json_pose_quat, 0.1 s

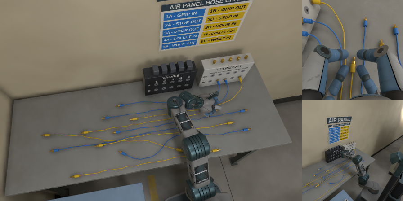R 577 -194 73, -4 -73 -68, -68 52 -52, 32, tips 0 -25 157, 25 0 157, 0 25 157, -25 0 157. Base. Camera 176 332 1226, 43 -16 -89, -33 -94 1
{"arm": {"position": [0.577, -0.194, 0.073], "rotation": [0.162, 0.327, -0.857, 0.364], "gripper": 0.032, "thumb": [0.000, -0.025, 0.157], "index": [0.025, 0.000, 0.157], "middle": [0.000, 0.025, 0.157], "ring": [-0.025, 0.000, 0.157]}, "base": [0.000, 0.000, 0.000]}

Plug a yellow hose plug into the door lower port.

{"arm": {"position": [0.577, -0.195, 0.059], "thumb": [0.000, -0.026, 0.157], "index": [0.026, 0.000, 0.157], "middle": [0.000, 0.026, 0.157], "ring": [-0.026, 0.000, 0.157]}}
